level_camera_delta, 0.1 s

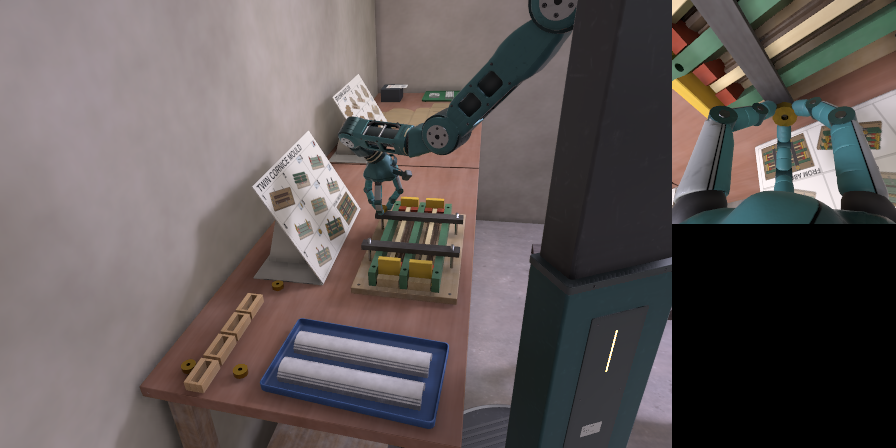R 85 612 1221, 0 100 0, -97 0 -25, 22, tips 0 -19 151, 17 10 151, -16 9 151. Base. Camera 701, -4 47 88, 100 8 0

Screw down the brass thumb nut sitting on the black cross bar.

R499499499500499500485t500520489i474485482m525486483 B500500500
